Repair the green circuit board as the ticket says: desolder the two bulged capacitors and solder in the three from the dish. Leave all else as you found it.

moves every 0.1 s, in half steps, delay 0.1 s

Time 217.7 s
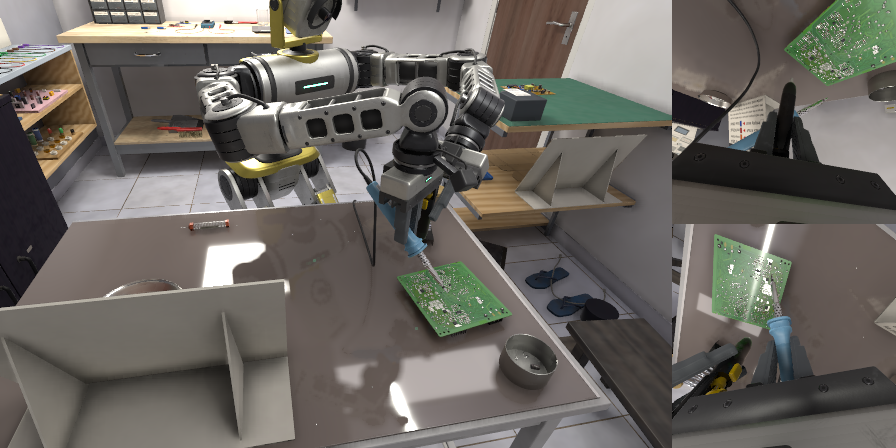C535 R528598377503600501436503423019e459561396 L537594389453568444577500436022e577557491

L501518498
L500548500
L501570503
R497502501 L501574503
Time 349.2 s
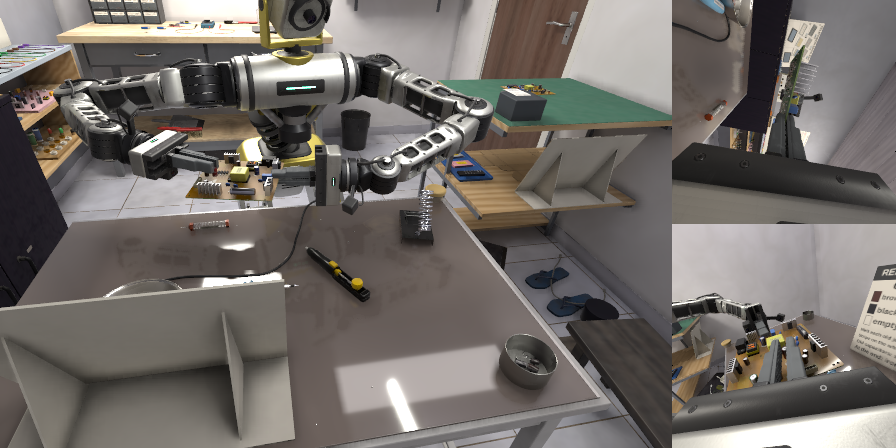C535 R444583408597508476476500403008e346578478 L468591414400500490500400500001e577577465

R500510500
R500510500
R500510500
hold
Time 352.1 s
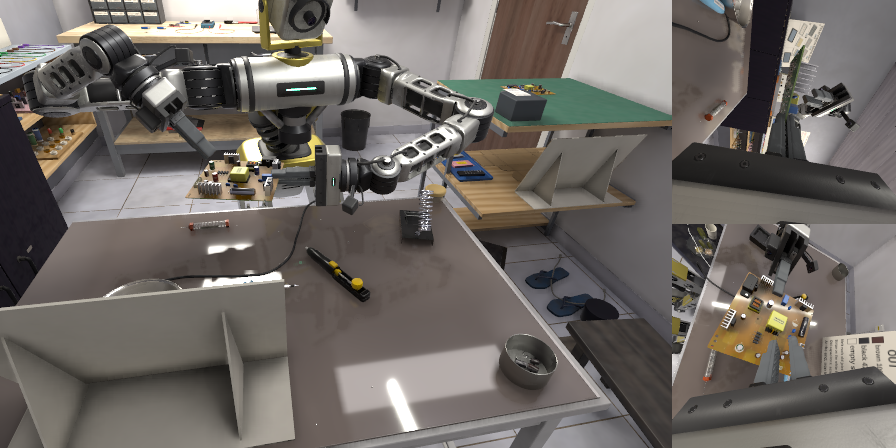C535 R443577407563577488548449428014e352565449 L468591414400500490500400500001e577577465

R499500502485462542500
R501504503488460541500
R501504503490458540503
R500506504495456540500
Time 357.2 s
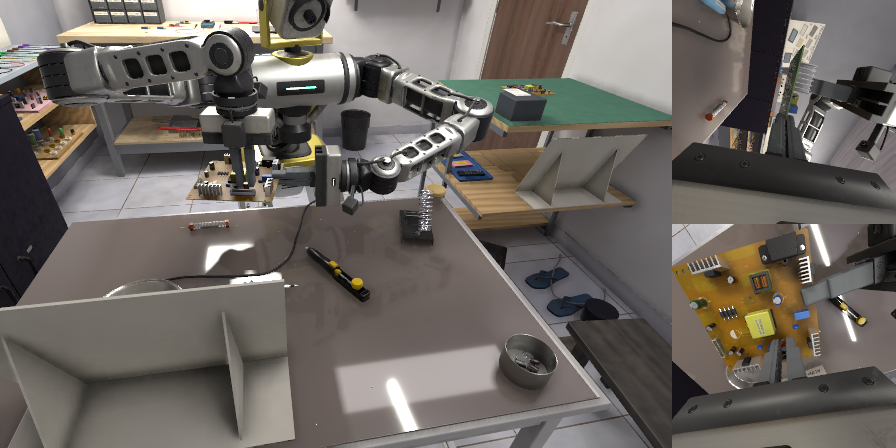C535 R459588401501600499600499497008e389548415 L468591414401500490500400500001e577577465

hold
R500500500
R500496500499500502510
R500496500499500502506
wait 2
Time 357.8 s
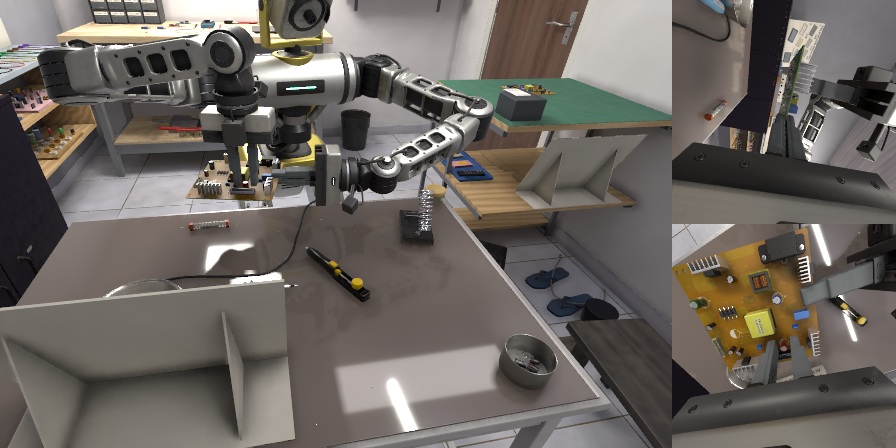C535 R459588401501600499600499497014e389547415 L468591414400500490500400500001e577577465

R500498500
R500488500
R500478500
R500472500
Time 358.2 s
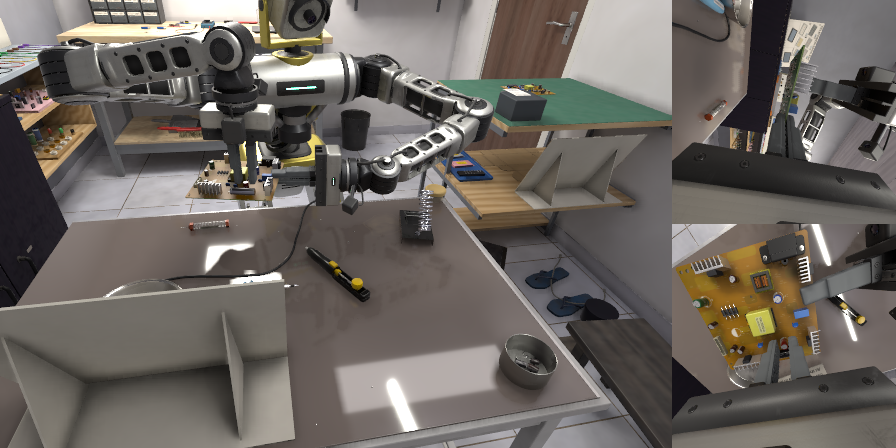C535 R459586401501600499600499497014e389547415 L468591414400500490500400500001e577577465

R500472500
R495466497501510498500
R486462491501522498500
R475474484502538501500e486486511
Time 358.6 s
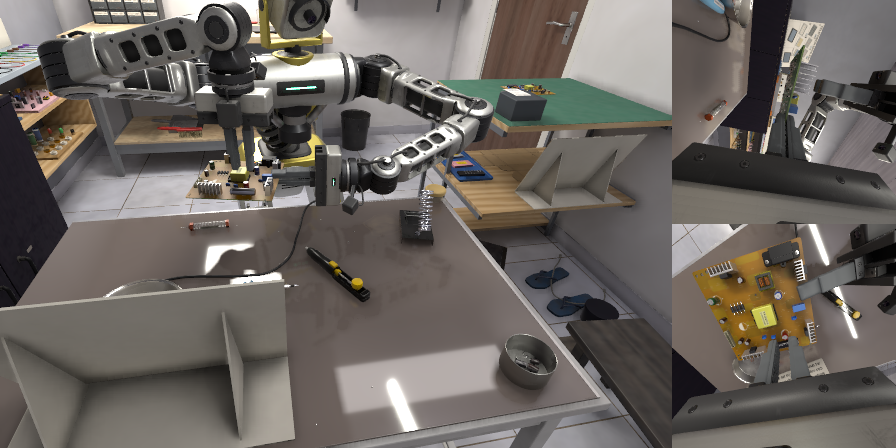C535 R458579400501600499600499492014e390545415 L468591414400500490500400500001e577577465

R466492478502554501500e478492514
R462502473502562501500
R462502473503562499500
R463500476503560499500
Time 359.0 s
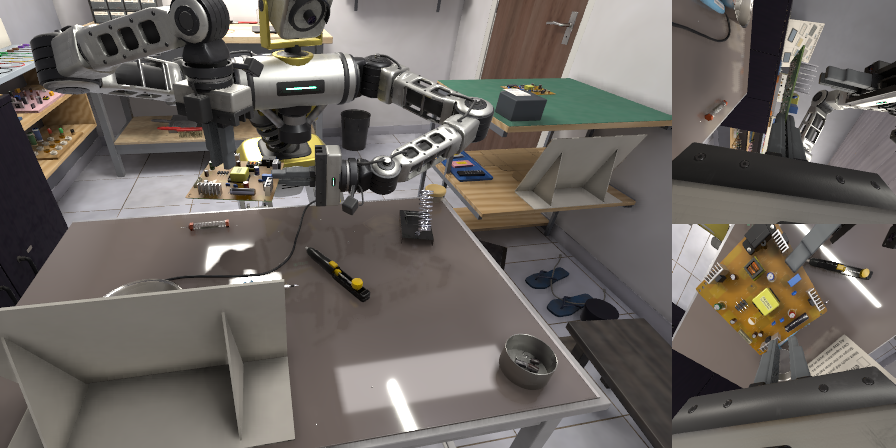C535 R450577395501600500588499453014e386543418 L468591414400500490500400500001e577577465

R461500475502560501500
R462502473502562501500
R464502474502562501500
R463502476502562501500e483496512
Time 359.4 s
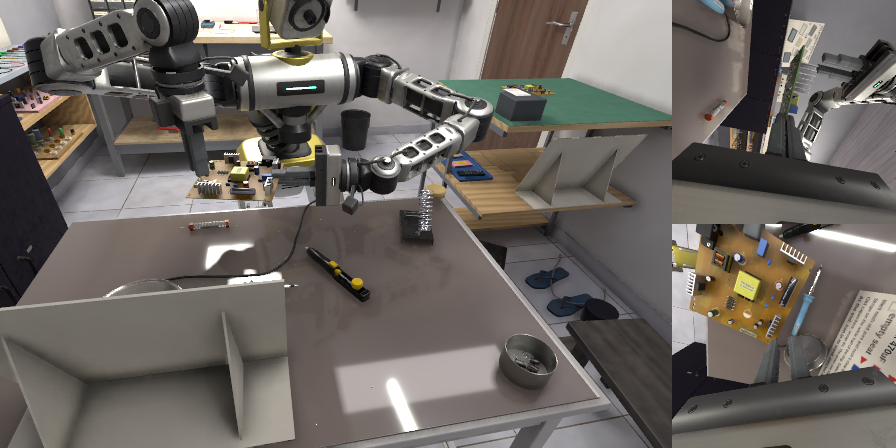C535 R442577390502600502557501418014e381545420 L468591414400500490500400500001e577577465

R463502476501560503500
R465504475502560501500
R467508476502562501500
R471514477504562502500
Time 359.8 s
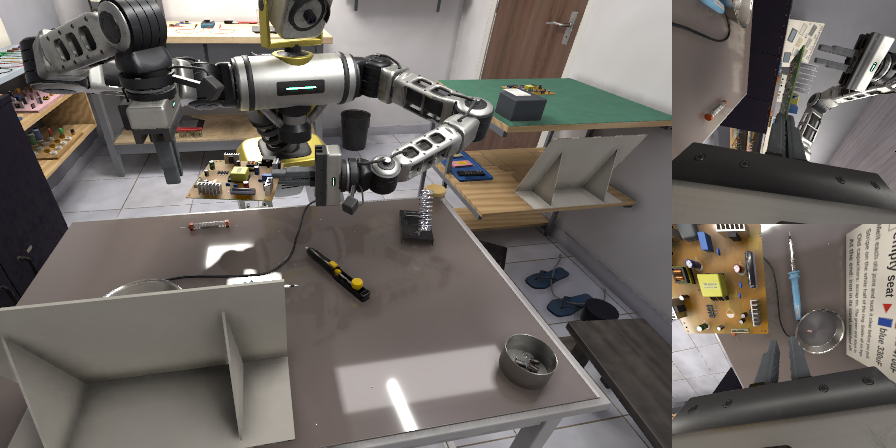C535 R434578384502600503513502401014e377545423 L468591414400500490500400500001e577577465

R474520481503560504500
R480528482501560503500
R482532483501562503500
R483536483503562504500
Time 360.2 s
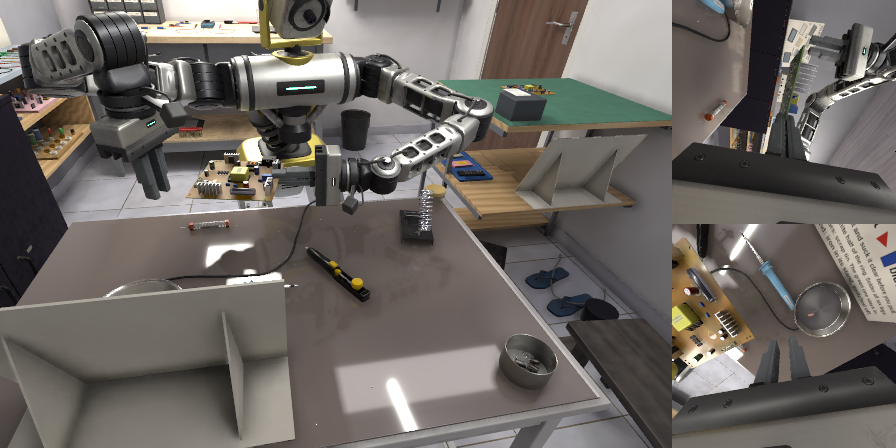C535 R428583380502600504466504406014e375547424 L468591414400500490500400500001e577577465

R487540485504560502500e495506502
R489542486504560502500
R489540486501562503500
R489542486501562503500
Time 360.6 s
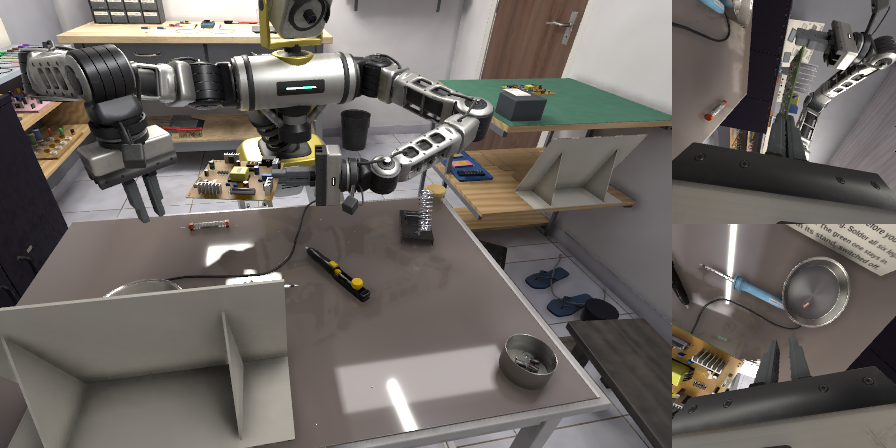C535 R425592377502600506427505432014e374549424 L468591414400500490500400500001e577577465

R488542488503560504503
R488542488503560504500
R489540486503562504500
R489542486503562504500
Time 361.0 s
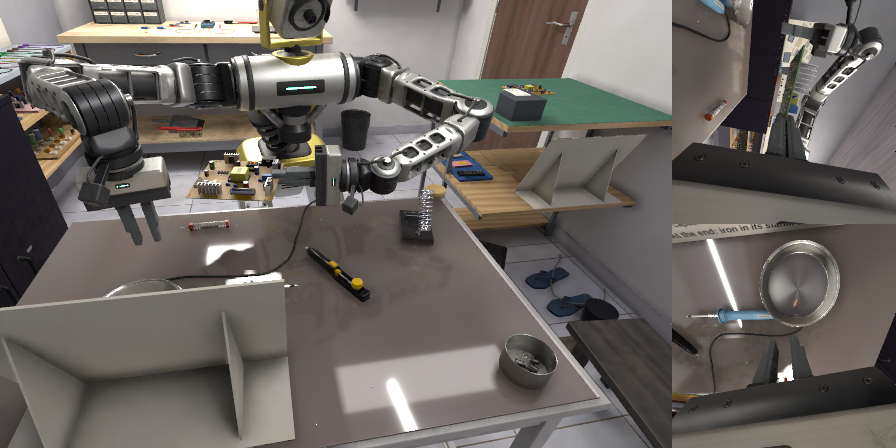C535 R423601374502600507404504473017e373552424 L468591414400500490500400500001e577577465

R489542486502560505504
R487542485502558505500e504504495
R491544487503554504500
R494554493502536501500
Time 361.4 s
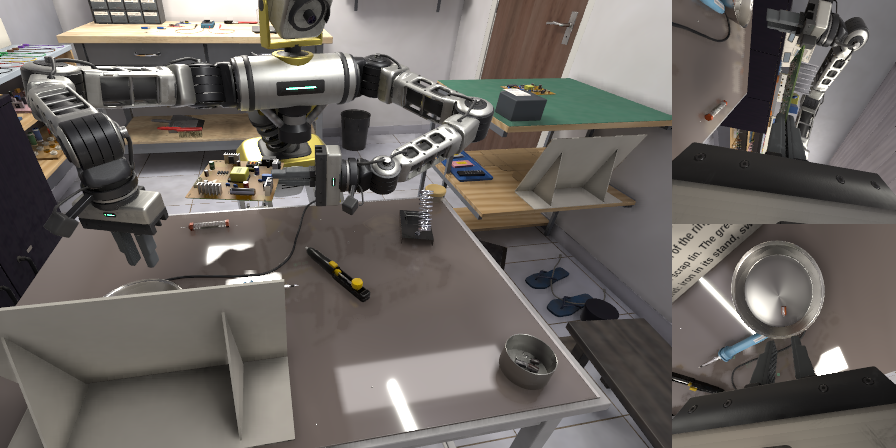C535 R420611371502600508402501518021e374555423 L468591414400500490500400500001e577577465

R497558496500516500500
R498536499499506502500
R500512500
hold
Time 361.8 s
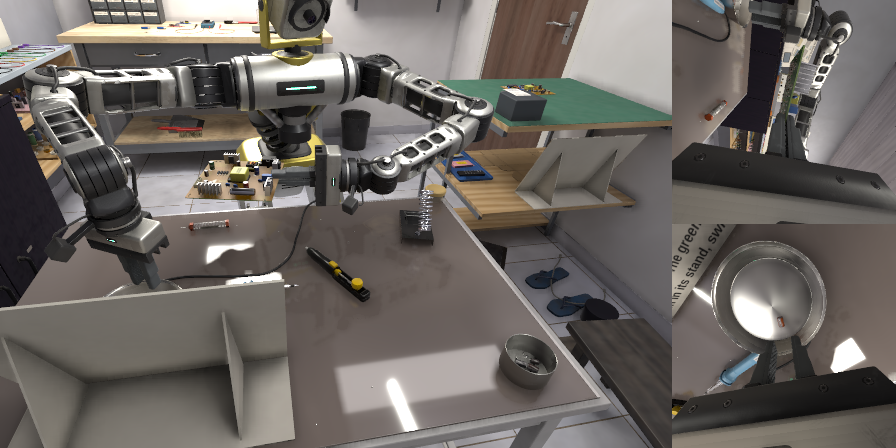C535 R419620370502600508405500531021e374558422 L468591414400500490500400500001e577577465

hold
R495512482501496498497
R491524467501492498500
R490530469500492500500
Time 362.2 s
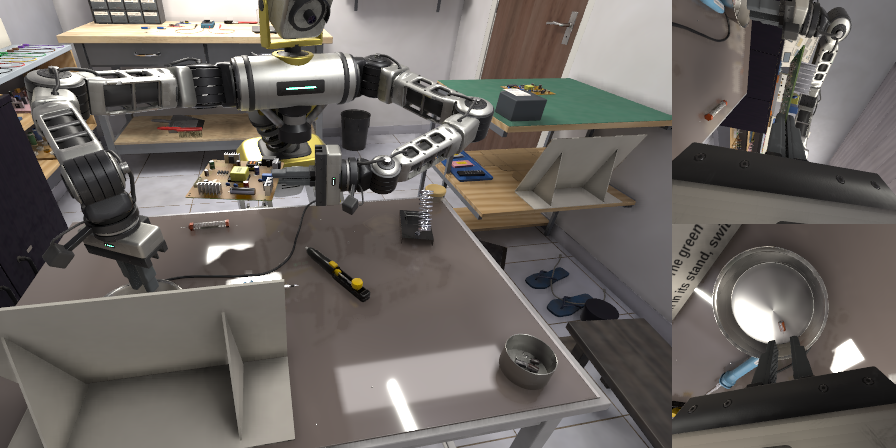C535 R419622367503600509404500529018e375558421 L468591414400500490500400500001e577577465

R492526479498494499500
R496524489
R500522496
R500522500
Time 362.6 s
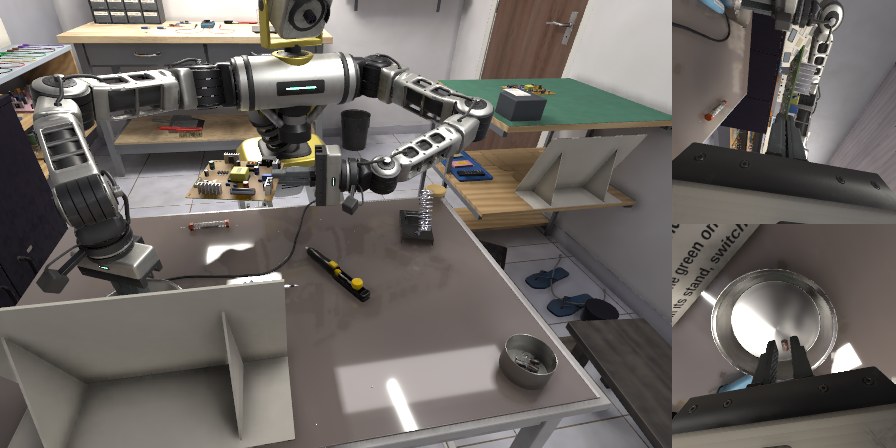C535 R417628363503600508403501526018e378560419 L468591414400500490500400500001e577577465

R500520500
R500512500
hold
hold
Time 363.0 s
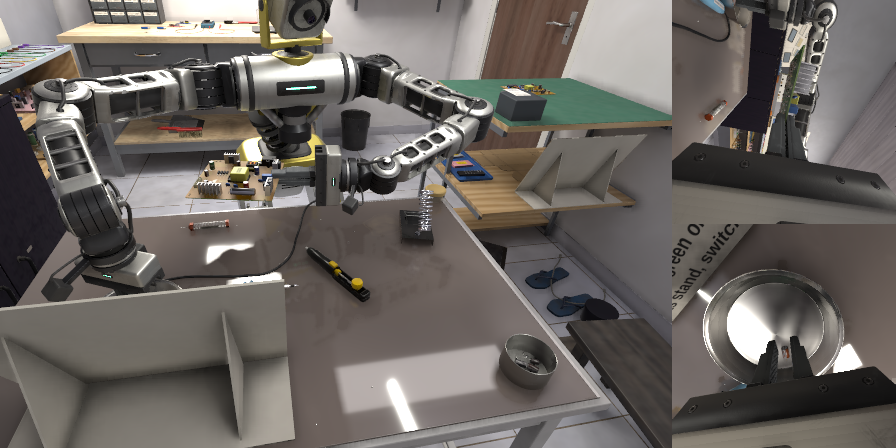C535 R417631363503600508403501526018e378562418 L468591414400500490500400500001e577577465

R500500500500500500482
hold
hold
hold
hold
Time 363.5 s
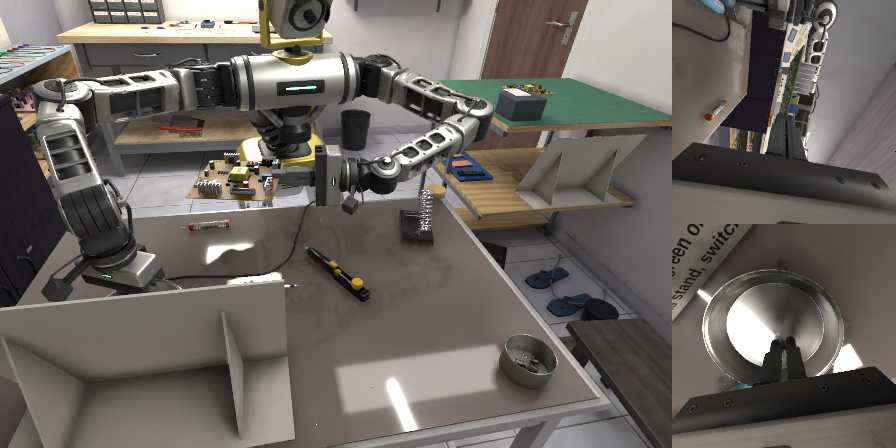C535 R417631363503600508403501526008e378562418 L468591414400500490500400500001e577577465

hold
R500468500
R502438501
R503428504500494496500
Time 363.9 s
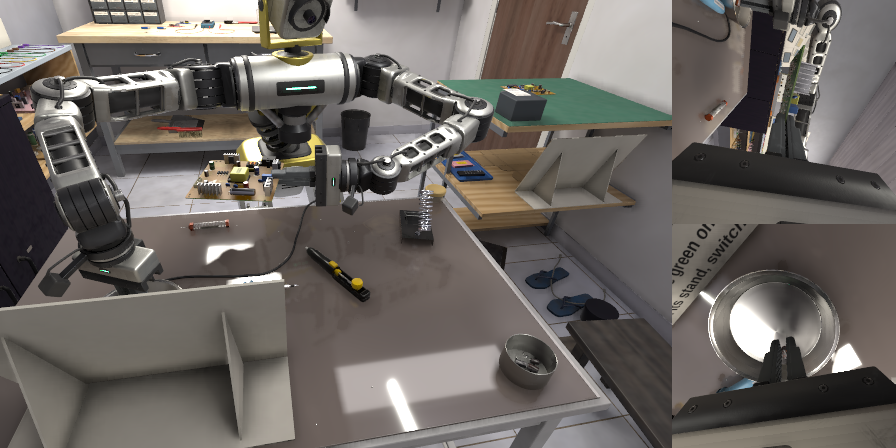C535 R417627363503600508403501526008e378561419 L468591414400500490500400500001e577577465

R503432508501486489500
R507436514500476480500e477484520
R510438520498464472500e475486519
R513440524498456466500
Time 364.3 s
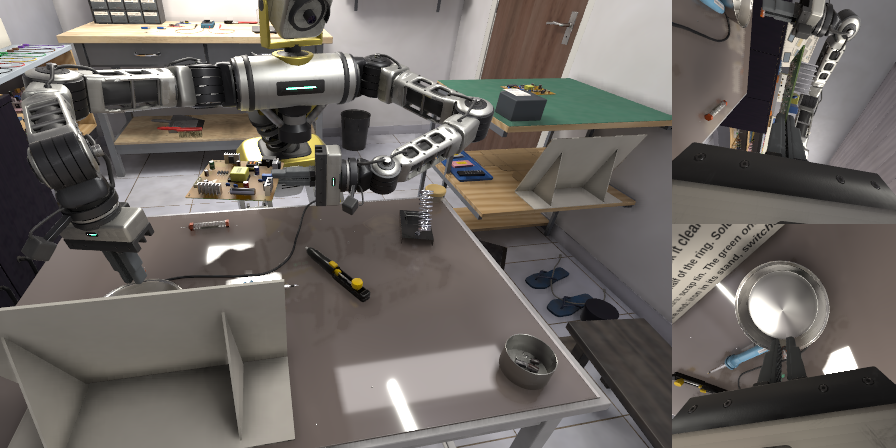C535 R419612366513599508401512511008e374557422 L468591414400500490500400500001e577577465

R514442526498454462500
R515442529496454461500
R515440529494454462500
R513438528492454461500
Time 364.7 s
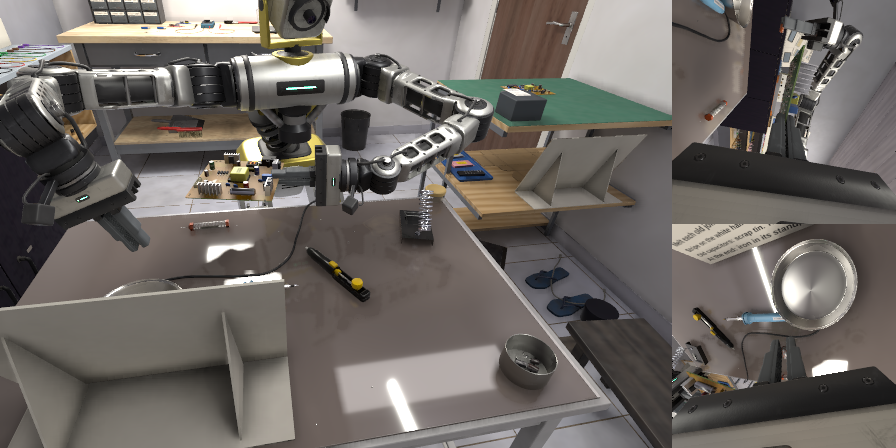C535 R422599372537592514411539477008e369557427 L468591414400500490500400500001e577577465

R513438528490456460500
R513440528486458458500
R513440528483460457500
R513440528481462456500
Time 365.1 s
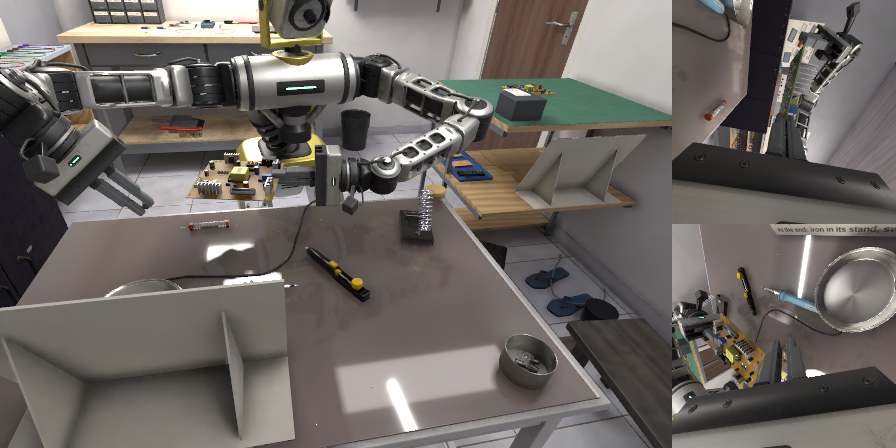C535 R425585378558579521440558446008e365558430 L468591414400500490500400500001e577577465

R513442528478464457500
R514448531475468455500
R514458535473470454500
R513470539473472454500
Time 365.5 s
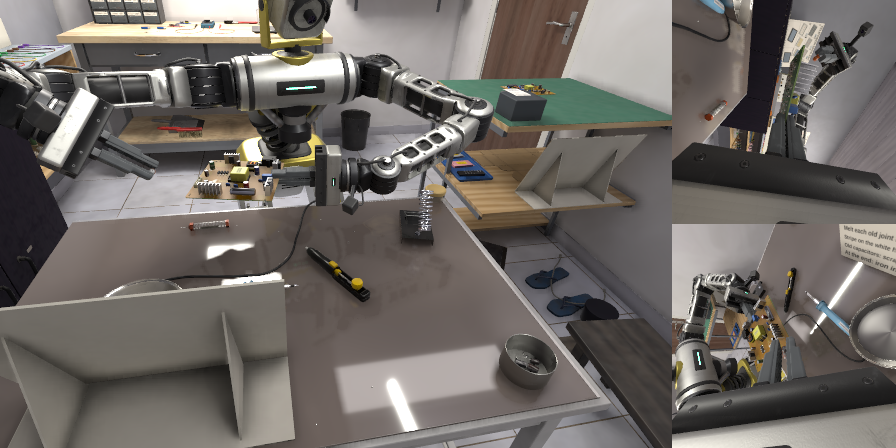C535 R428573385575561525478560423008e362560434 L468591414400500490500400500001e577577465

R514480540471474453500
R515494544468478454500
R516504547467480453500
R516512551466484451500
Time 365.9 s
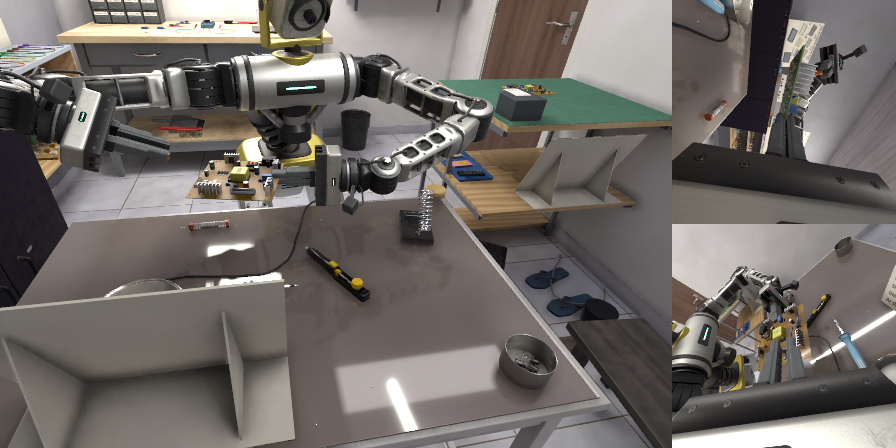C535 R431570394588539529511541410008e356564441 L468591414400500490500400500001e577577465

R515520553466486451500
R515522553465486453500
R516522550466486455500
R528520531478490472500
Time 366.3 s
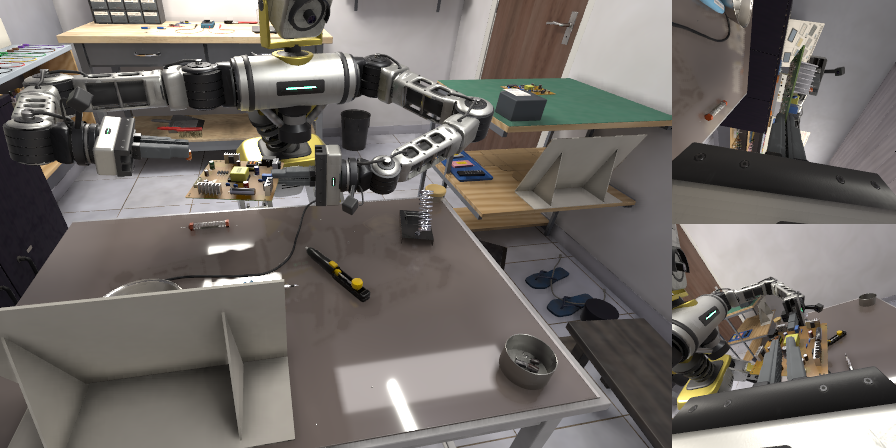C535 R435574406594513532531508405008e351567452 L468591414400500490500400500001e577577465

R537516511
R535518501
R524522500
R513526500
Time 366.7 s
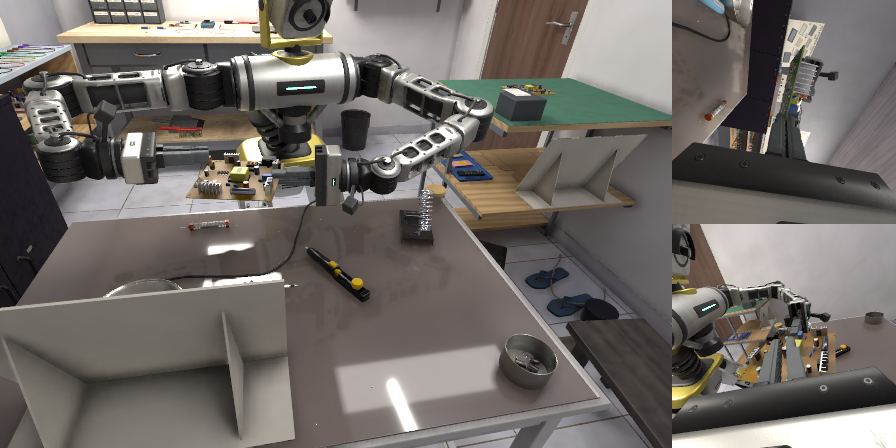C535 R442578408594508534534499406008e351567450 L468591414400500490500400500001e577577465

R504526500
R500518500
hold
hold
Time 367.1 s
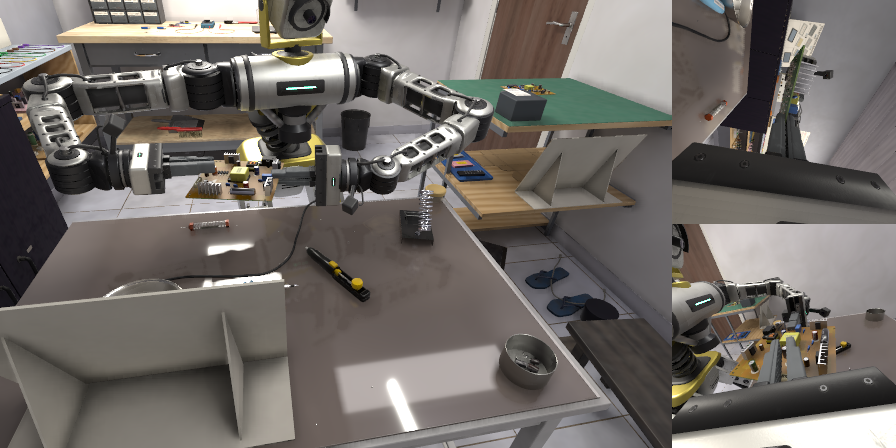C535 R443582408594508534534499406008e352568449 L468591414400500490500400500001e577577465

hold
R500504500500502500500
R501510498
R501512498
R500512500
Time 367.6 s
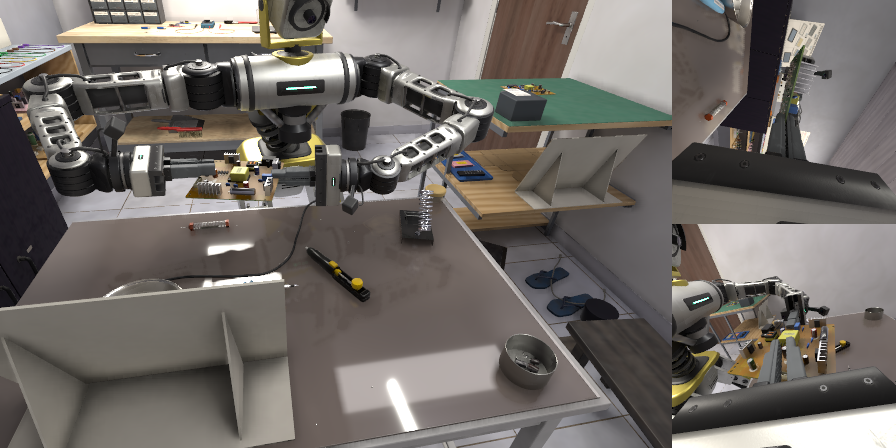C535 R443584408594508533533499406008e352568449 L468591414400500490500400500001e577577465

R500512500
R500510500
hold
hold
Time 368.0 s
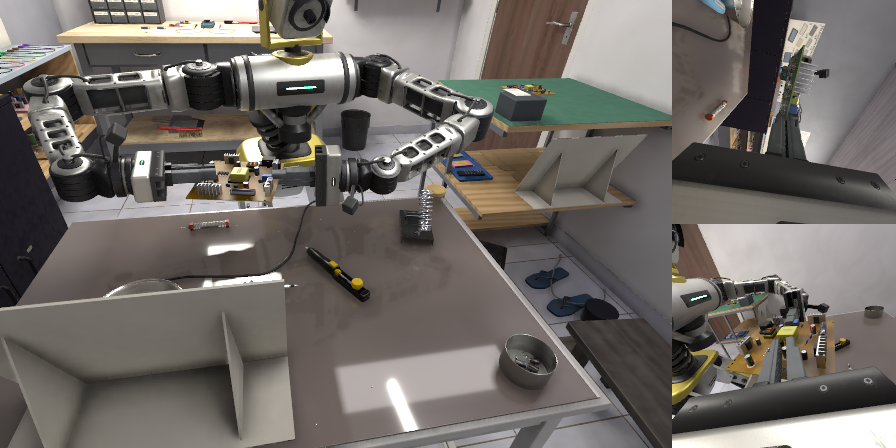C535 R443586408594508533533499406008e352568449 L468591414400500490500400500001e577577465

hold
R500498500
R500494500500500500510
R500494500500500500506
hold
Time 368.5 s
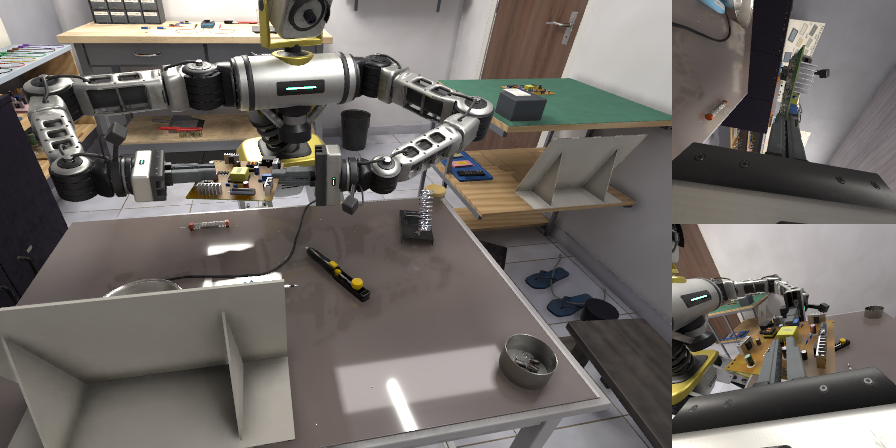C535 R443585408594508533533499406017e352568449 L468591414400500490500400500001e577577465

hold
R500498500
R497488501
R495476502
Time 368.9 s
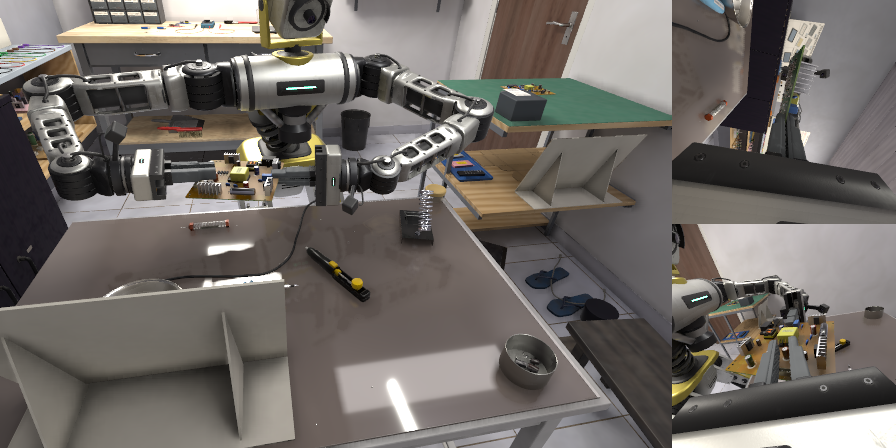C535 R443585408594508533533499406014e352568449 L468591414400500490500400500001e577577465

R493472501
R491472500
R473474501
R453478500
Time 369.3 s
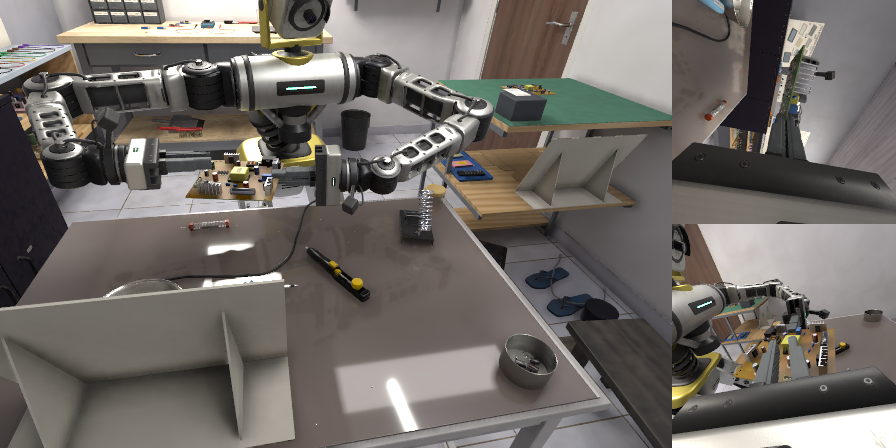C535 R442579408594508533533499406014e351568450 L468591414400500490500400500001e577577465

R445478501
R448480502 L503500499496500500500
R469488501 L517502492479494492500
R489496499 L534504485461488484500
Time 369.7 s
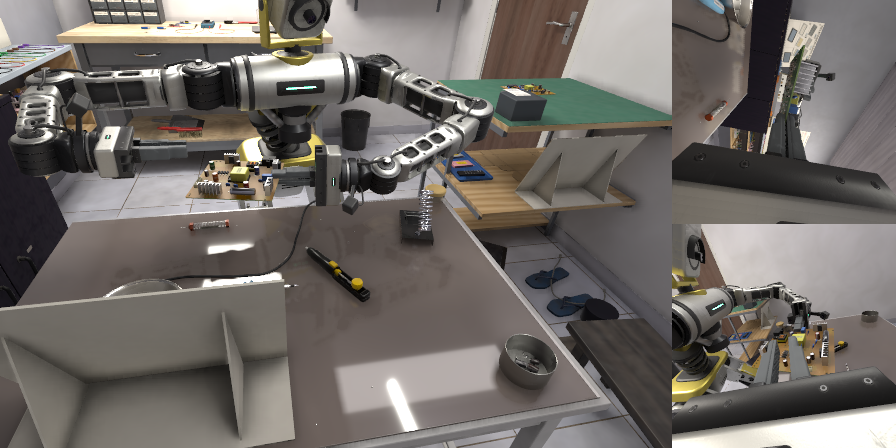C535 R431574409594508533533499406014e349567456 L468591414400500490500400502001e577577465

L541504484454486481500
R506504496501500503504 L541504484453486478500
R528528478496502514500 L541504484453486478500
R553552458492502523504 L542504482452486480500
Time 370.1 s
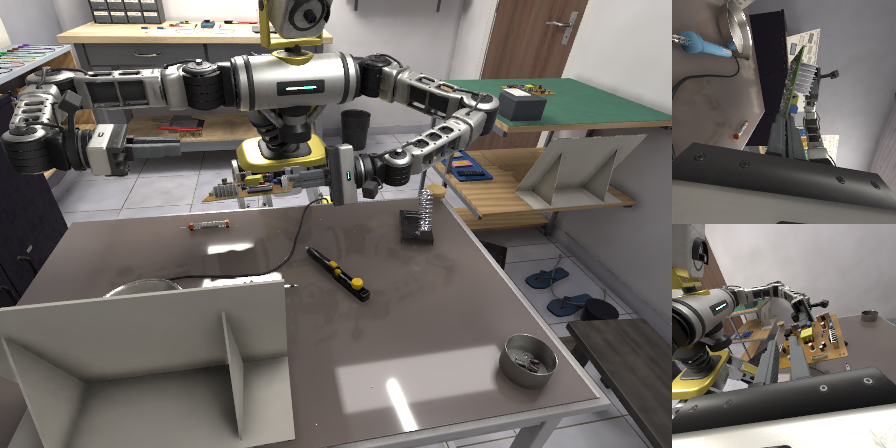C535 R430574408594508533533500406018e349567456 L476592410403509479484407533001e582575470

R565562451491502529500 L542504480455488479500
R565564451490504531504e534498437 L540502481456490477500e509500513
R563564450491504529500e539492436 L539502483454490476500e518488524
R562562447491504529504 L542504482455488474500e514490522
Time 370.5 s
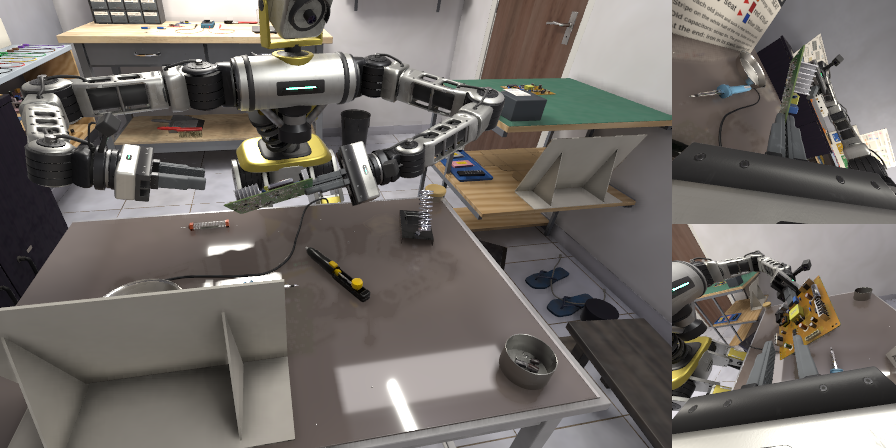C535 R443587398591529530532500405026e355567443 L485593406407516465465428561001e586574476

R561564449490504531500 L543502483457490473500
R561562449488504530504 L543502485458492472500
R561562449488504530500 L542504482459492470500
R561562449490504531503 L542504482460492468500
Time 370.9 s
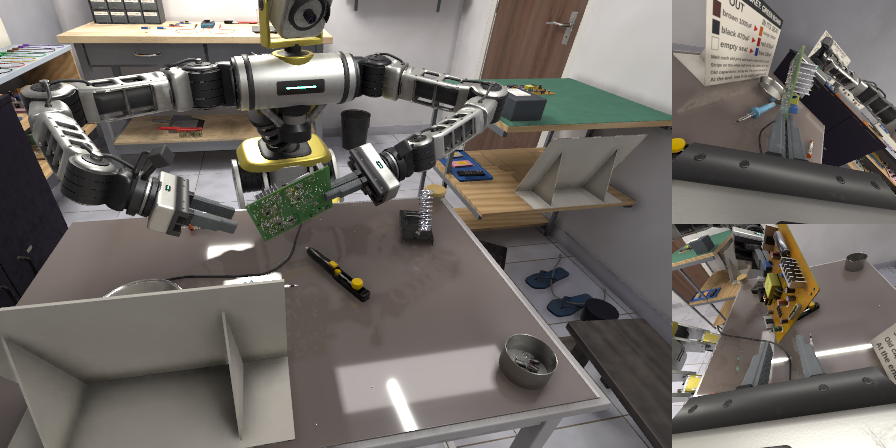C535 R456601387582551526530500405034e366566428 L494594402414520452448462577001e589571481

R560562448491504529500 L541502484461492466500
R556558451490504526500 L543502483462492464500
R534534470494504517500 L543502483462494462500
R511510490 L543502485465496462500
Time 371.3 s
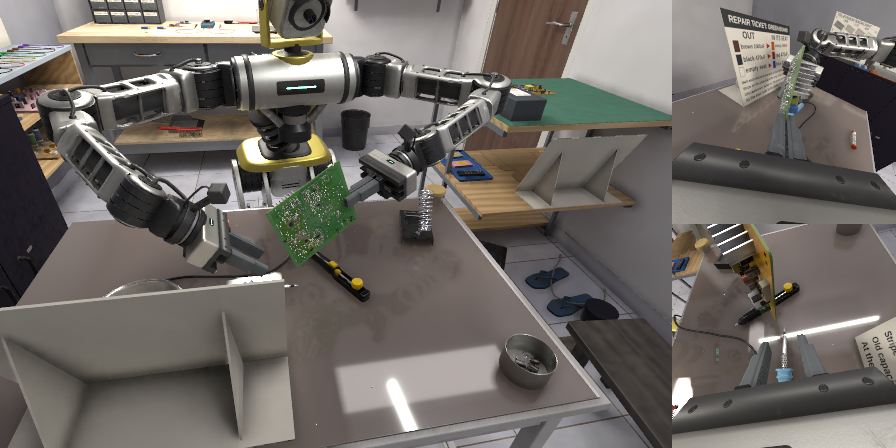C535 R469614375570569520528500404037e382566416 L504595398424525440439501579001e592567485

L540502486468496461500
L541502484468496461500
L543502483469496459500
L543504483469496457500
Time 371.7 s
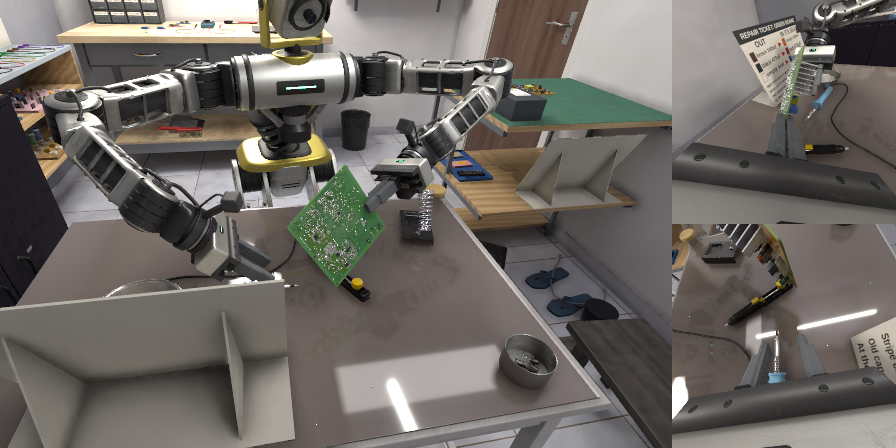C535 R471616374568571519527500404037e384565415 L513596394434530431443540571001e592559487

L541502484472498456500
L543502485475498455500
L543502483476498453500
L543502483476498453500e470442488
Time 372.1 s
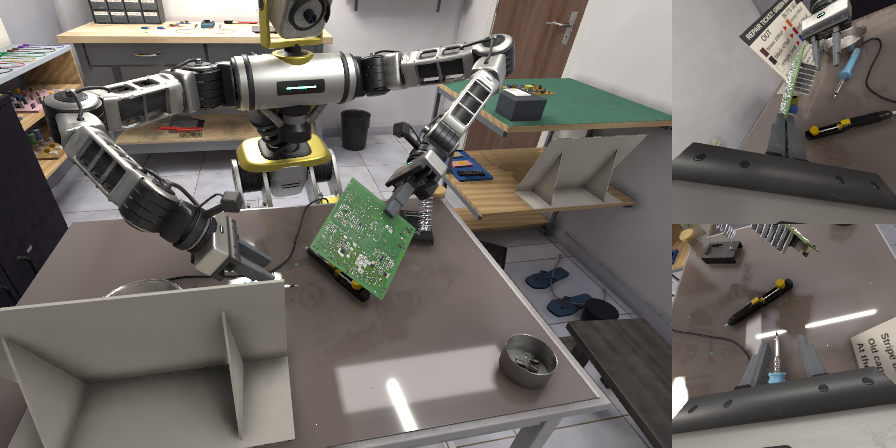C535 R471616374568571519527500404037e384565415 L523596390447534422461572558001e589546486

L544502485476496453500e474454490
L544502485476496451500e479468492
L544502485476498451500e491486496
L543500485479498455500e500502500
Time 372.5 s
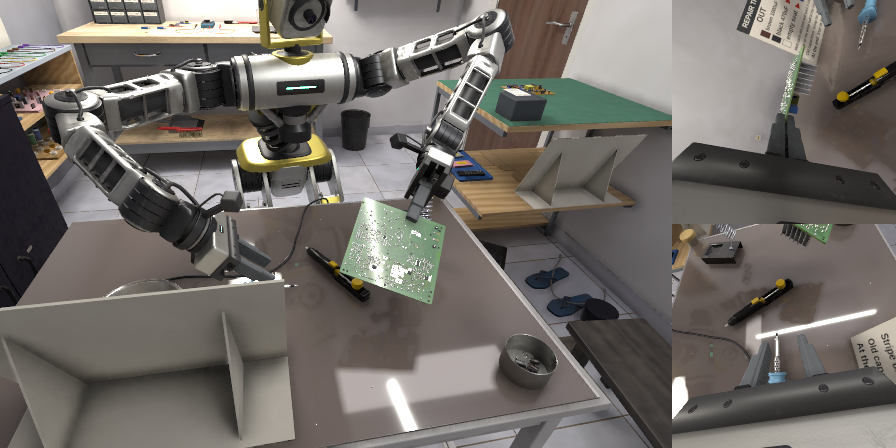C535 R471616374568571519527500404037e384565415 L533597387462535415490590542001e583535484

L524500491488498474500e504506502
L505500498495500491500e502504501
L500498500
hold
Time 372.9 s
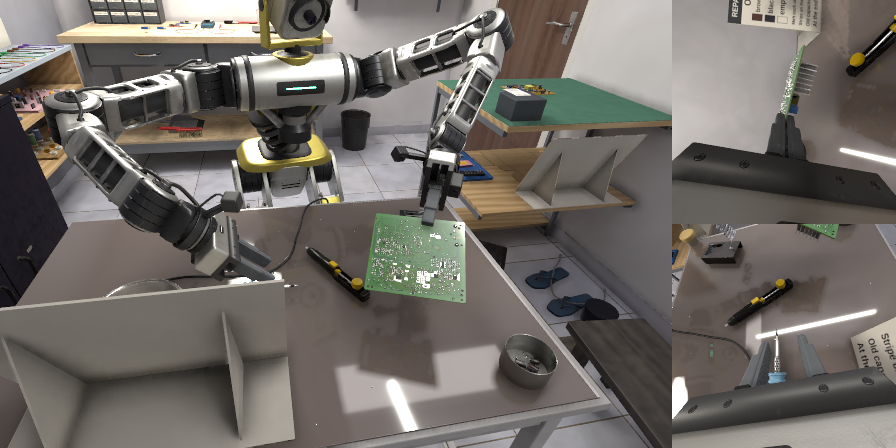C535 R471616374568571519527500404037e384566415 L538597385470534411510594532001e583535484

B500500499
B500500489
B500500472
R496500500 L496500498 B500500457
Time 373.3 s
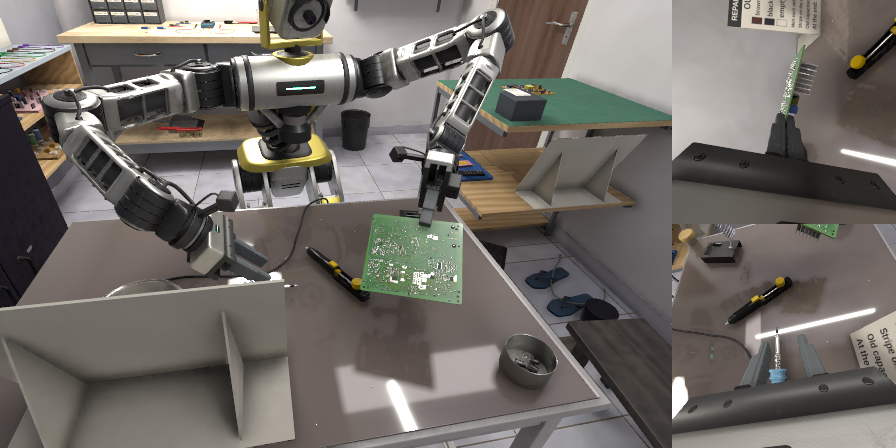C535 R468616374568571517524500403037e383566416 L536597383468534412511594532001e583535483

B500500453
B500500460
R502500501 B500500476
L502498501
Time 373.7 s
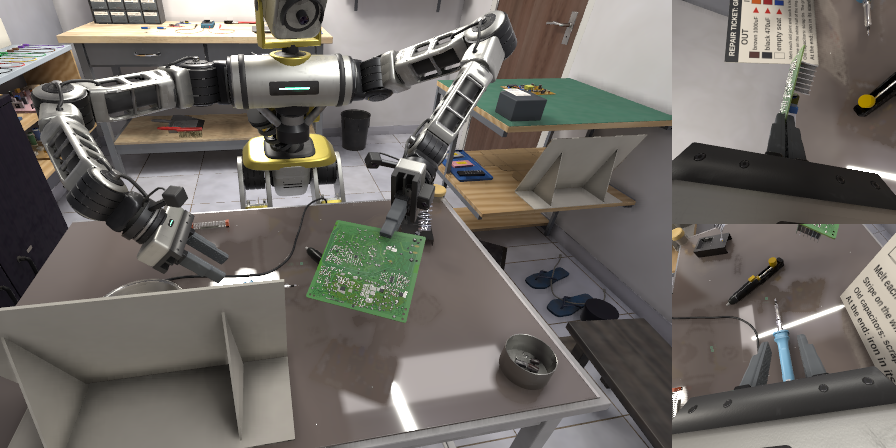C535 R451616375570571509513500401037e371566428 L519597376457534416515594531001e578535468

R504500500 L504498502
hold
R500500500
hold
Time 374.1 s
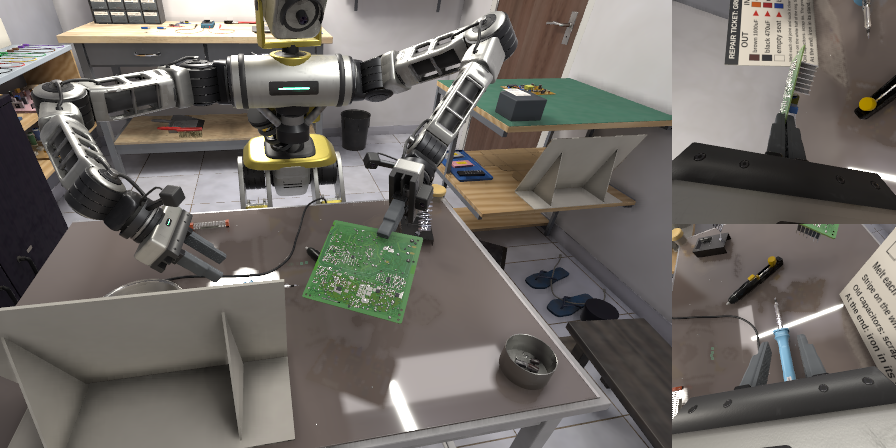C535 R450616375570571508511500401037e370566429 L518597375456534417515594530001e578535467

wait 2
L539494492e535532525
L579490482e562564547
L596490479e563574554
L589494480
